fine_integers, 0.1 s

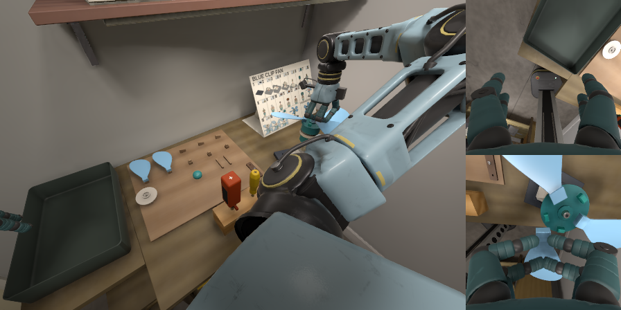R 71 -661 1048, -16 6 -99, -37 -93 1, 9, tips 19 -13 108, 19 13 109, -19 5 108, -19 -5 108. L 510 46 1078, 0 0 -100, 0 -100 0, 112, tips 19 66 131, 19 -66 131, -19 -66 131, -19 66 131. Base. Head -62 45. Camera 90 -74 1404, 33 -62 -71, -88 -47 0
7125,-66051,104792,-30494,5891,2654,911,1855,-1255,10788,1857,1276,10910,-1857,502,10826,-1857,-522,10849,50964,4624,107840,-31404,1,23,11170,1857,6611,13104,1857,-6608,13104,-1857,-6608,13104,-1857,6614,13101,0,0,0,-10814,7842

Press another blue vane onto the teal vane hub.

5082,-68097,104103,-30052,7604,2748,0,1854,-627,10367,1857,79,9921,-1857,-587,9989,-1857,574,10012,50968,4599,107849,-31392,1,24,11170,1857,6611,13104,1857,-6608,13104,-1857,-6608,13104,-1857,6614,13101,-3,13,0,-10811,7842
